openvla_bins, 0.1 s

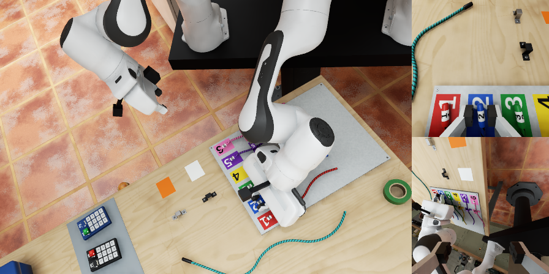R -123 -99 969, 67 49 56, -24 -57 78, 80. L 140 172 966, -40 66 63, -46 -74 49, 18. Camera 1793, -21 -45 -87

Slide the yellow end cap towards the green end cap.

128 128 128 128 128 128 255 127 124 121 127 125 130 72
